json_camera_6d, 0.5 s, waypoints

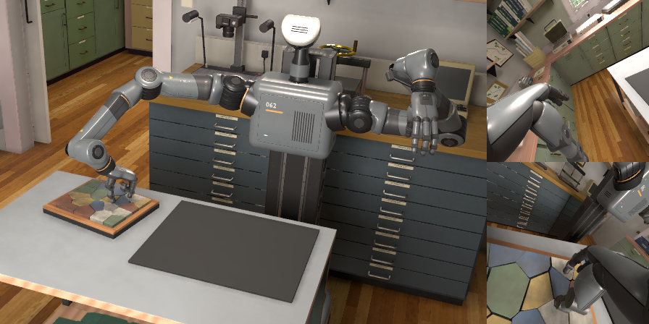R -391 114 1916, -6 89 44, 84 -19 51, 29, tips 18 14 124, 26 74 125, 6 45 64, -14 43 56. L 469 -56 1622, -6 90 42, 1 -42 91, 96, tips 17 13 122, 29 -106 123, 6 -107 125, -18 -107 121. Base. Camera 990, 6 -90 -42
{"right": {"position": [-0.391, 0.114, 1.916], "rotation": [-0.544, -0.404, 0.736, 0.837, -0.195, 0.512], "gripper": 0.029, "thumb": [0.018, 0.014, 0.124], "index": [0.026, 0.074, 0.125], "middle": [0.006, 0.045, 0.064], "ring": [-0.014, 0.043, 0.056]}, "left": {"position": [0.469, -0.056, 1.622], "rotation": [-0.998, -0.063, -0.013, 0.015, -0.424, 0.906], "gripper": 0.096, "thumb": [0.017, 0.013, 0.122], "index": [0.029, -0.106, 0.123], "middle": [0.006, -0.107, 0.125], "ring": [-0.018, -0.107, 0.121]}, "base": [0.000, 0.000, 0.000]}

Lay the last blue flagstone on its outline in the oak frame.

{"right": {"position": [-0.390, 0.101, 1.909], "rotation": [-0.544, -0.404, 0.736, 0.837, -0.194, 0.512], "gripper": 0.060, "thumb": [0.018, -0.007, 0.124], "index": [0.029, 0.098, 0.125], "middle": [0.006, 0.044, 0.073], "ring": [-0.013, 0.040, 0.066]}, "left": {"position": [0.469, -0.056, 1.622], "rotation": [-0.998, -0.064, -0.013, 0.015, -0.424, 0.906], "gripper": 0.096, "thumb": [0.017, 0.013, 0.122], "index": [0.029, -0.106, 0.123], "middle": [0.006, -0.107, 0.125], "ring": [-0.018, -0.107, 0.121]}, "base": [0.000, 0.000, 0.000]}
